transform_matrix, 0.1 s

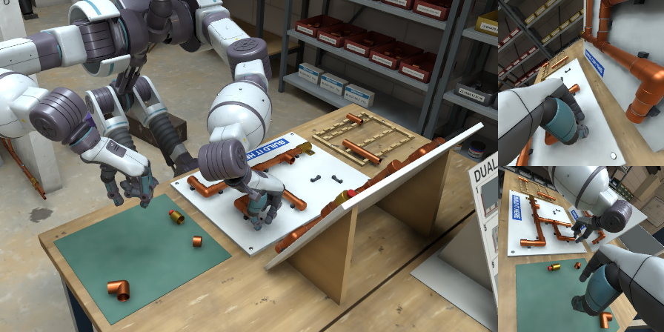R 700 -426 930, -1 0 -100, 71 70 0, 21, tips 21 29 153, 22 87 155, 8 54 93. L 863 -160 836, 0 1 -100, 5 -100 -1, 4, tips 21 -39 153, 24 -73 155, 8 -55 93. Base. Camera 1481 -783 1607, -61 55 -57, 65 76 4
right matrix: -0.701 0.713 -0.006 0.700 0.713 0.701 -0.001 -0.426 0.004 -0.005 -1.000 0.930; gripper: 0.021; thumb: 0.021 0.029 0.153; index: 0.022 0.087 0.155; middle: 0.008 0.054 0.093
left matrix: 0.999 0.049 -0.001 0.863 0.049 -0.999 0.010 -0.160 0.000 -0.010 -1.000 0.836; gripper: 0.004; thumb: 0.021 -0.039 0.153; index: 0.024 -0.073 0.155; middle: 0.008 -0.055 0.093
base: 0.000 0.000 0.000

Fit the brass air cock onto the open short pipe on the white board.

right index: 0.023 0.087 0.154; middle: 0.009 0.054 0.092
left matrix: 0.999 0.049 -0.001 0.860 0.049 -0.999 0.010 -0.160 0.000 -0.010 -1.000 0.836; thumb: 0.021 -0.041 0.153; index: 0.024 -0.075 0.154; middle: 0.009 -0.054 0.092
